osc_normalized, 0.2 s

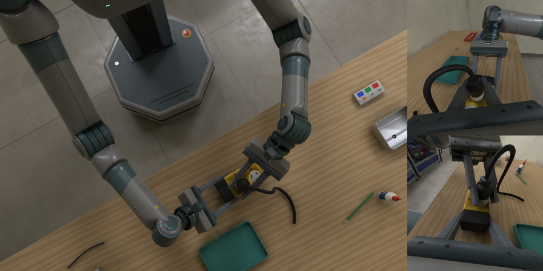R 708 29 824, -8 78 -63, 99 10 0, 70. L 722 56 880, 38 -74 -55, -89 -46 0, 39. Camera 635 -16 1841, -11 5 -99, 41 91 0

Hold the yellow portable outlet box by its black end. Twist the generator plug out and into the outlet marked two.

[0.000, 0.000, 0.000, 0.000, 0.000, 0.000, 0.07, 0.000, 0.000, 0.000, -0.007, -0.001, 0.006, 0.55]
